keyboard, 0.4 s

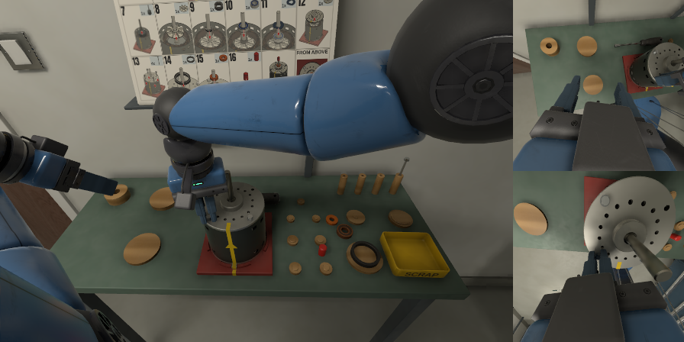R -118 375 322, 0 100 0, 97 0 24, 9. L -322 289 333, 20 82 54, 94 0 -34, 66. Base. Camera 1314, -3 64 77, 100 5 0

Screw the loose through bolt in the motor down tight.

R> s1 e7 z15
